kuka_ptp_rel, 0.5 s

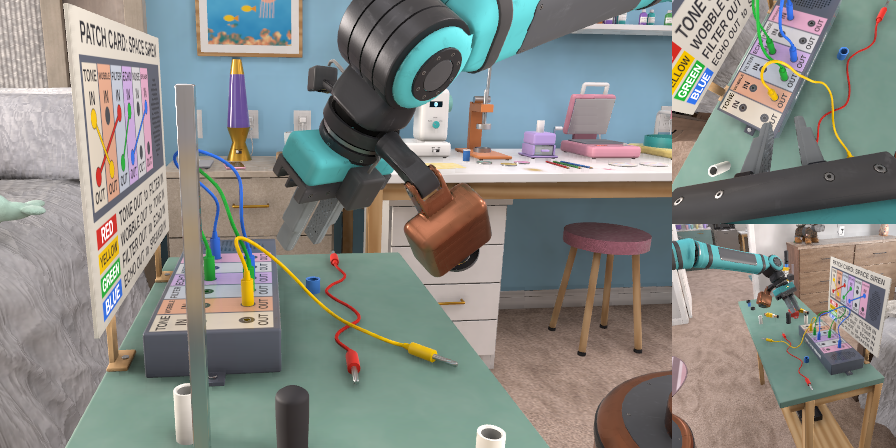R joints -34 19 88 -36 69 -90, 795 352 147, 41 -39 -82, -68 -73 0, 27. Camera 725 934 300, 6 -97 -24, -100 -6 1

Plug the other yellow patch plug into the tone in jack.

PTP_REL {A1 8.98, A2 -3.56, A3 3.33, A4 38.22, A5 9.52, A6 -23.22}
